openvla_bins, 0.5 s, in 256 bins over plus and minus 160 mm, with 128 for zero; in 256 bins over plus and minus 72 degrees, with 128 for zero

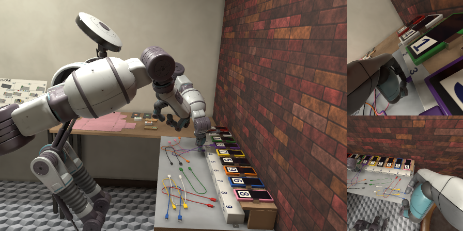R -26 30 924, -40 61 69, 88 47 9, 9, tips 24 37 133, 26 79 135, 8 54 93. L 165 225 1706, -8 94 32, 1 32 -95, 0, tips 21 -49 134, 27 -67 136, 8 -55 80. Base. Camera 707, 6 -96 -28

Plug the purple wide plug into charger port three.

128 128 128 128 128 128 20 128 128 128 128 128 128 128 128 128 118 126 127 128 128 128 10 126 143 133 125 112 134 128 130 134 128 128 128
